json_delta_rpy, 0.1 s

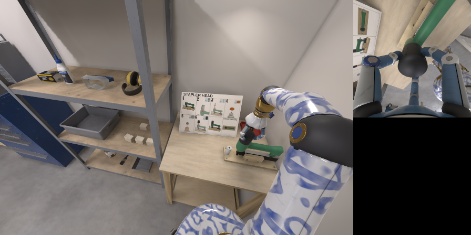R 554 -47 210, 0 0 -100, -99 -15 0, 51, tips 0 -32 146, 33 9 146, -23 24 145. Head 18 42. Camera 19 177 733, 71 23 -67, 31 -95 0

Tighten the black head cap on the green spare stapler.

{"arm": {"grip": 0.27, "thumb": {"thumb_x": 0.0, "thumb_y": -8.1, "thumb_z": 2.0}, "index": {"index_x": 13.0, "index_y": 3.0, "index_z": 2.9}, "middle": {"middle_x": -7.1, "middle_y": 9.0, "middle_z": 3.0}}}
